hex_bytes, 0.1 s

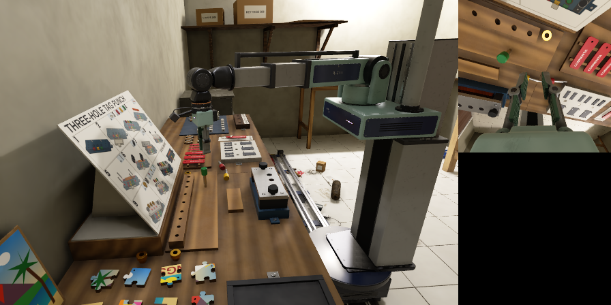R -95 320 844, 0 100 0, -39 0 92, 26. Base. Camera 443, -1 37 93, 100 3 0

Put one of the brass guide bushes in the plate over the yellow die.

8498858598027FE655B9B800800800
